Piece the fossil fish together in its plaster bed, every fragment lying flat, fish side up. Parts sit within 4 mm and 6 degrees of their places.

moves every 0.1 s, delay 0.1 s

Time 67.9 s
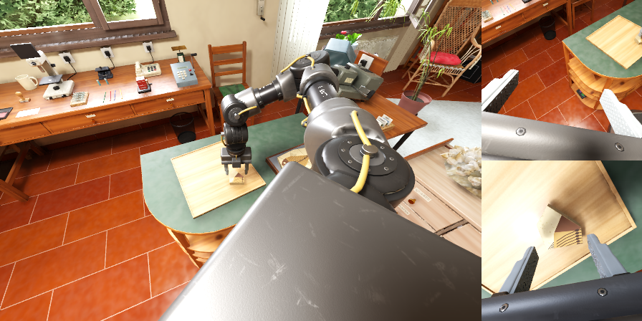C549 R497656366500600500600500504081e550559377 L365552263506559580591530471110e366540154 E448549

R500515500
R500515500499500501500
R500514500
R500512500
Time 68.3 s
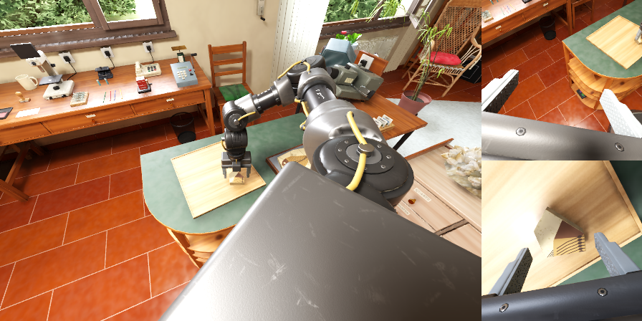C549 R497661366499600500600501503084e549561377 L365553263506560580591530471110e366540153 E448549

R500509500
R500506500
hold
hold
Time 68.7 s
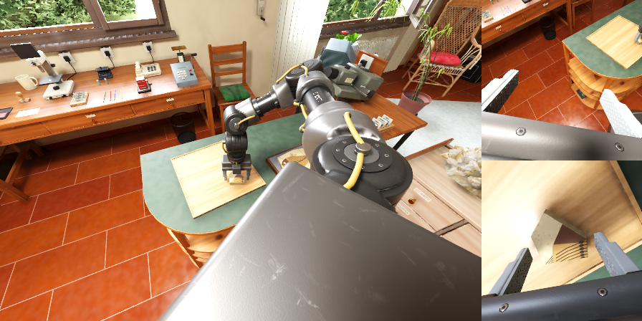C549 R497665366499600499600501503084e548563376 L365553263506560580591530471110e366540153 E448549

hold
R500500500500500500460
R500500500500500500460
R500500500500500500460
R500500500500500500460
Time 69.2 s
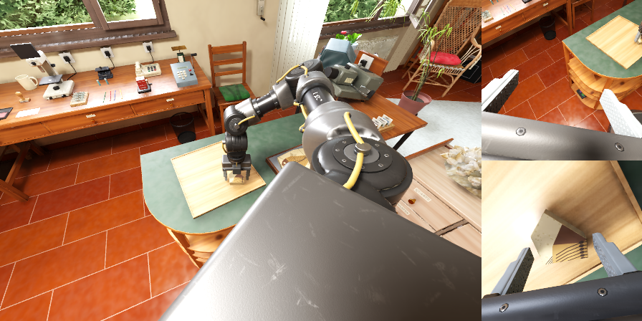C549 R497665366499600500600501503066e548563376 L365553263506560580591530471110e366540153 E448549

R500500500500500500460
R500500500500500500490
R500498500500500500490
R500494500500500500490
R500488500
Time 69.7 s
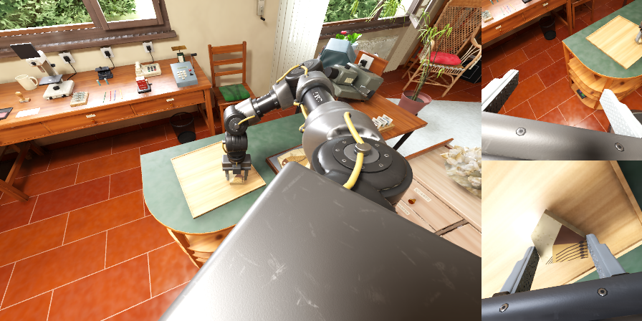C549 R497665366499600499600501503065e548563376 L365553263506560580591530471110e366540153 E448549

R500480500
R504475500500497500500
R509473501500492500500
R523477504500481500500
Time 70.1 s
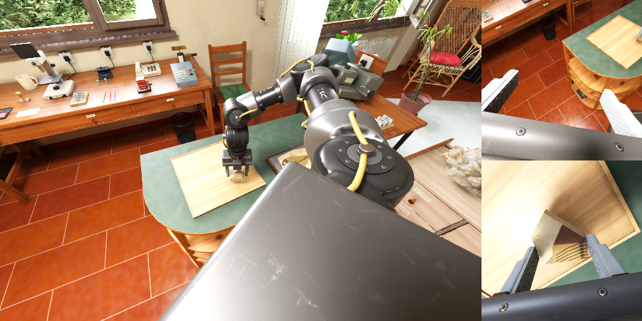C549 R498657366499600499600501506065e551560376 L365553263506560580591530471110e366540153 E448549

R540484508500468500500
R555491511500456500500e553489486
R562497512500450500500
R563500512500448500500
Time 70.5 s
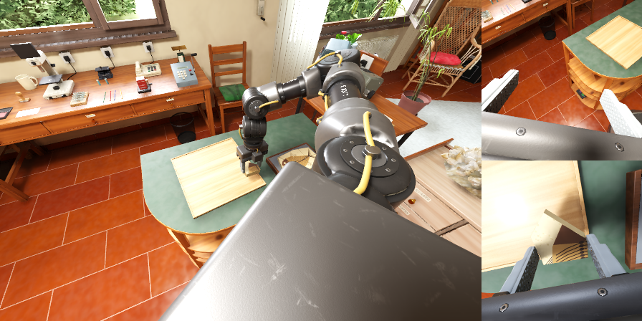C549 R518651370499600499580501559065e572555371 L365553263506559580591530471110e366540153 E448549

R565502512500447500500
R563503513500447500500
R563505513500447500500
R561507512500449500500
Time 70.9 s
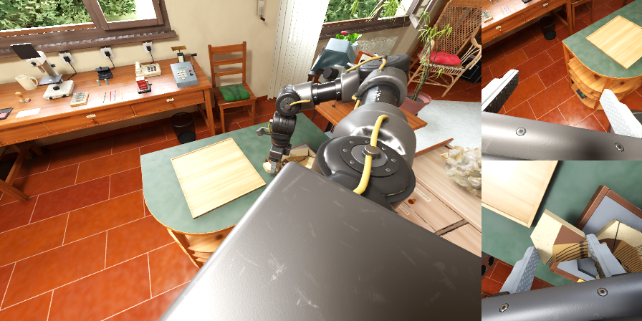C549 R544653376500600499519501598065e594554359 L365553263506559580591530471110e366540153 E448549

R553507510500455500500
R541505508501465500500
R524502505501478500500
R511500502500489500500
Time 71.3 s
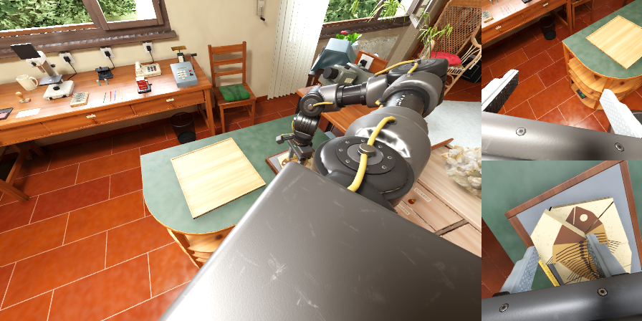C549 R560655379501600499472501596065e602553352 L365553263506560580591530471110e366540153 E448549

R503499501
hold
hold
hold
R500501500500499500500
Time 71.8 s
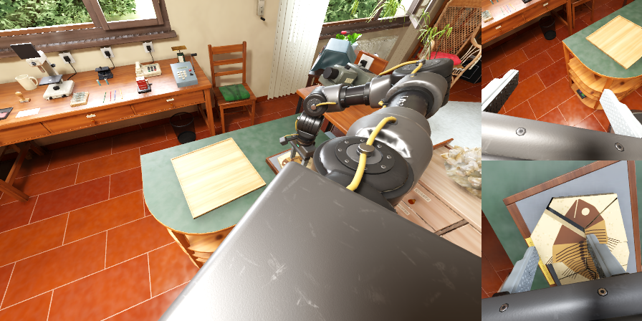C549 R562655379501600499466501594065e604552350 L365553263506560580591530471110e366540153 E448549

R500502501
R500504501
R501506500
R501508500
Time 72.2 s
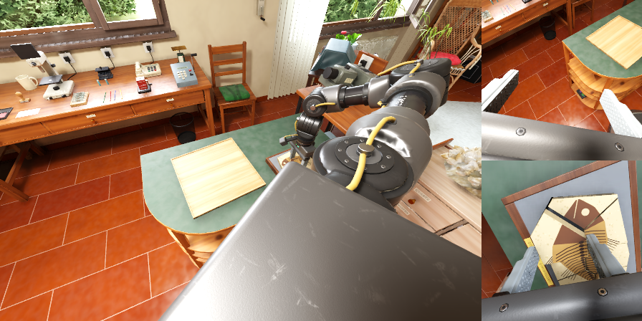C549 R562656379501600499465501594065e603553351 L365553263506560580591530471110e366540153 E448549

R501509500
R500508500
R499507499
R499506499
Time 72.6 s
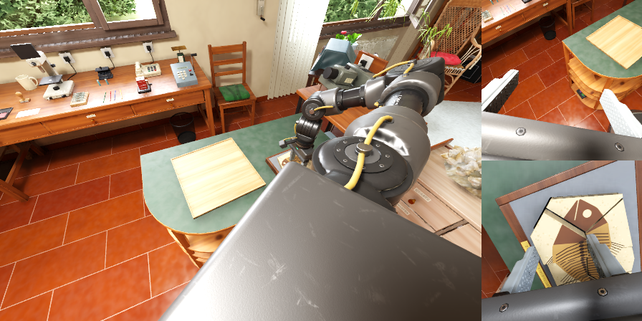C549 R563660379501600499465501594065e601553352 L365553263506560580591530471110e366540153 E448549

R500504499
R501502500
R500501500
hold
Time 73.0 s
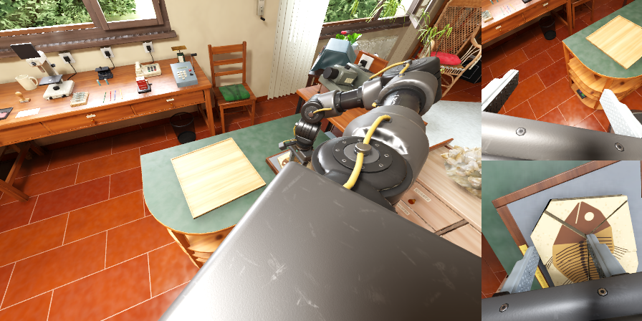C549 R563662379501600499465501594065e601553353 L365553263506560580591530471110e366540153 E448549

hold
hold
R500500499500500500510
R500500500500500500508
hold
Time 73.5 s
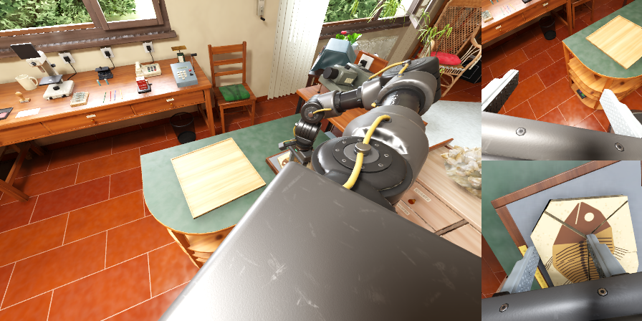C549 R562662379501600499466501594069e601553353 L365553263506560580591530471110e366540153 E448549

R500500500
R500497500
R501491500
R501480499
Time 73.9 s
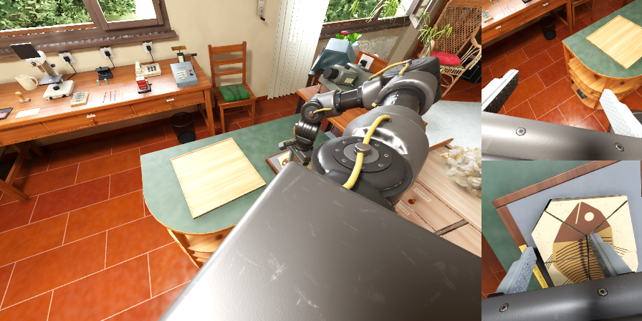C549 R563661379501600499465501594073e601553352 L365553263506560580591530471110e366540153 E448549

R501469499
R505461497501500499500e516497483
R512458494502500498500e521494479
R525464488505500496500e523485473 Le500499501
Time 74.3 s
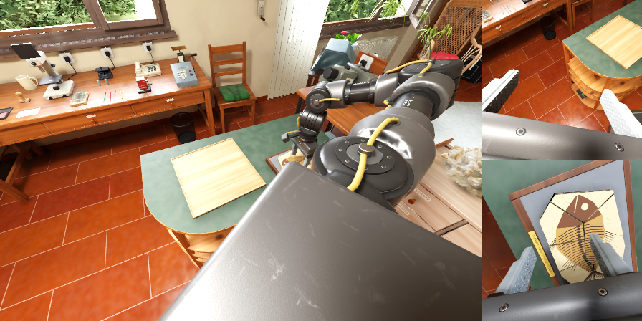C549 R564649379501600500465500594073e606552348 L365553263506560580591530471110e366540153 E448549

R541475480508500494500e526472466
R552486475510500492500e527468459
R557492472512500491500e528474452
R553497474511500491500e526485451
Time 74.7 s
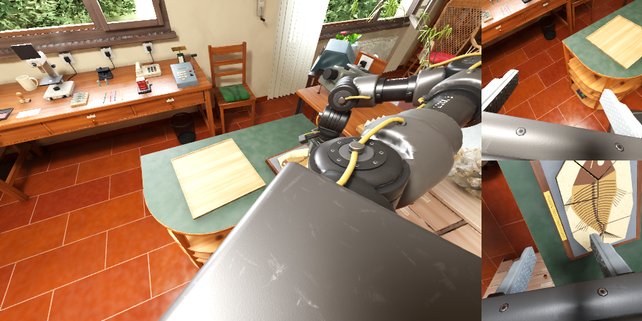C549 R584639369512598514465491593073e619540330 L365553263506560580591530471110e366541153 E448549

R545498477510500493500
R533500484507500495500
R520500490504500497500
R509500496
